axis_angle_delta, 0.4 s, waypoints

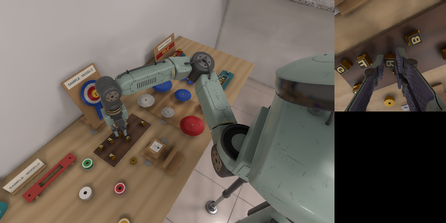R 666 76 907, 0 0 -100, -47 -88 0, 19. Base. Camera 293 351 1586, 30 -55 -78, -85 -52 4

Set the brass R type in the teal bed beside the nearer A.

position: -1.4 -3.6 5.4; rotation: -0.07 0.02 -1.00 3.7; gripper: 1.4
